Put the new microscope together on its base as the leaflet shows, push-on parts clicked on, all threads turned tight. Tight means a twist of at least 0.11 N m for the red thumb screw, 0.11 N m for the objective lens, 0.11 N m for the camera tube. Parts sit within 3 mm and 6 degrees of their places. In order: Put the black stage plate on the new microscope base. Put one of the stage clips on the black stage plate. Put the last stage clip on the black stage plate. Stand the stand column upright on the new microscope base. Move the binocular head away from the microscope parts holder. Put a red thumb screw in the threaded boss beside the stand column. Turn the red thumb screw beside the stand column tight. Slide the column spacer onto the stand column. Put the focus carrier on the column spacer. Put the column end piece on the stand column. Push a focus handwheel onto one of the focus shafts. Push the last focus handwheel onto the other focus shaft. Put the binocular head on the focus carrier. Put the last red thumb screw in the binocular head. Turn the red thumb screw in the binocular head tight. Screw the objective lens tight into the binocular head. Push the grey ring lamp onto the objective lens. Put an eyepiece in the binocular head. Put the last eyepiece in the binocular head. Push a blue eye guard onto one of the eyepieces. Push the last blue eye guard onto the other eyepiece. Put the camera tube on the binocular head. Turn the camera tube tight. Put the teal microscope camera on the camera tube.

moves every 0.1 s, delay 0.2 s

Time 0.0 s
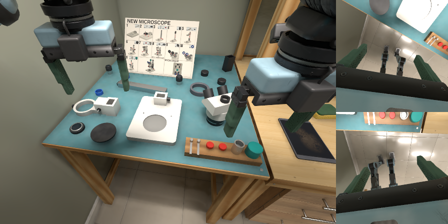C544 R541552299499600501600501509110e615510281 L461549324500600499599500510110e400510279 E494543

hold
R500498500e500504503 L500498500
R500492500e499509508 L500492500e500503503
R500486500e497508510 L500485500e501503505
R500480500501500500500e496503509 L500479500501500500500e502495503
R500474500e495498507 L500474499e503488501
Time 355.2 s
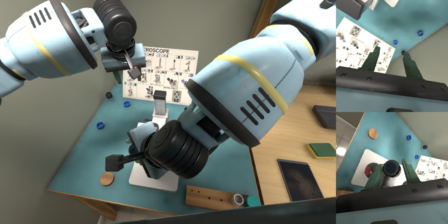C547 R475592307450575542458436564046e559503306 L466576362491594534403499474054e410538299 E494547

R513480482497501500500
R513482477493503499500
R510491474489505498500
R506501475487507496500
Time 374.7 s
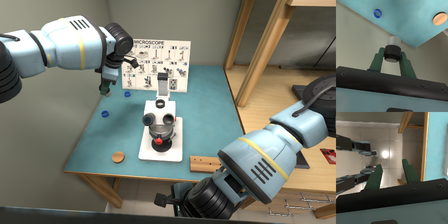C547 R500639281459591511486482598046e581550304 L439591372453588499526513404034e418530311 E503547

L530485485504493496500e505489499
L535486482505492495500e507489499
L543487477505491494500e509490499
L546487472506490494500
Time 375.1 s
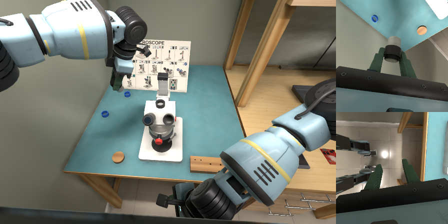C547 R500639280459591511486482597046e581550303 L453583365458591502538519409034e421525311 E503547

L545493468507489495500
L543493465508488495500
L540497463508487496500e512493499
L537502460509485497500e517493500
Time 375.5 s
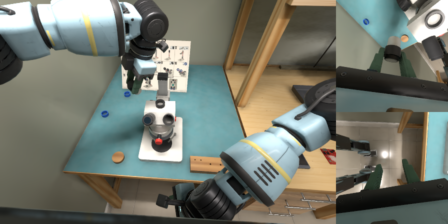C547 R500639280459591511486482597046e581550304 L473578352465594506553525419034e426522311 E503547

R500500500 L534505459510485498500e517495500
L530509459510485498500e517497500
L525509463511484497500
L519512470510484496500
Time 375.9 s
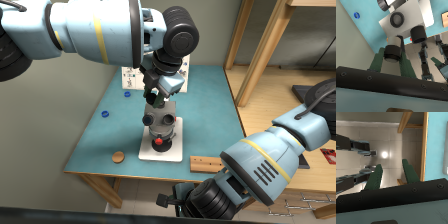C547 R500639280459591511486482597046e581550304 L489579334467593513569533436034e433519310 E503547

L514514477508486495500
L509515491506491496500
L504514503503495498500
L501509505
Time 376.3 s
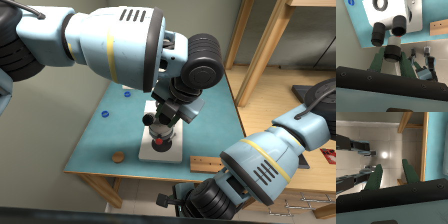C547 R500639281459591511486482597046e581550304 L497586323469593520583537458034e438521311 E503547

L500503503
hold
hold
L500504506500499501500
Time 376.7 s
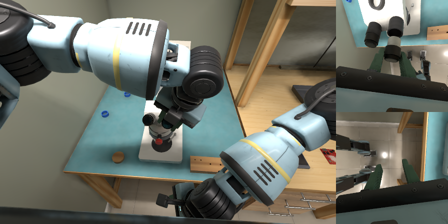C547 R500639281459591511486482597046e581550304 L497588324469593520584536460034e438522311 E503547

L501509512499498501500
L501510512
L501508510
L500506506
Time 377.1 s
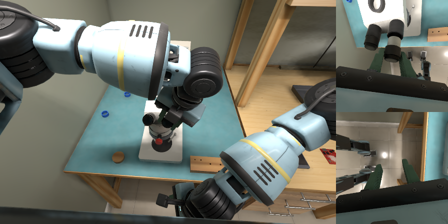C547 R500639281459591511486482597046e581550304 L497591327468593518585537462034e439524312 E503547

hold
hold
hold
L500503503
L500506506
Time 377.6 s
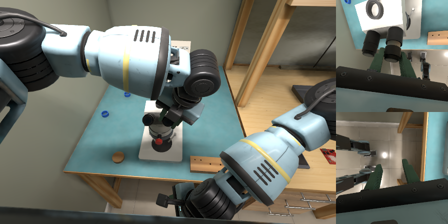C547 R500639281459591511486482597046e581550304 L497593329468593519585537462034e440525312 E503547

L500507507
L500506505
L500504503
hold
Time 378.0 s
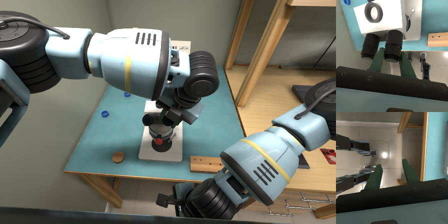C547 R500639281459591511486482597046e581550304 L498595332468593519585537462034e440527312 E503547

hold
hold
L499504503499500500512
hold
hold
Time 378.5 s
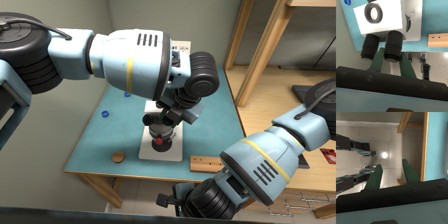C547 R500640281459591511486482597046e581550304 L498595332468593519585537462034e441527313 E503547

L500499501500500499500
L502495498
L504489496e503491498
L506483496
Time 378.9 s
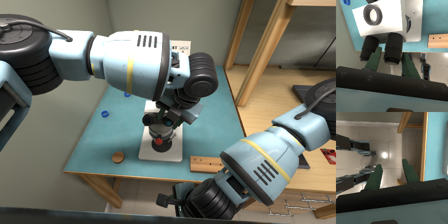C547 R500639281459591511486482597046e581550304 L497595332468593518585537462046e440527312 E503547

L507479495501500500500
L507480494
L505484495
L503490497
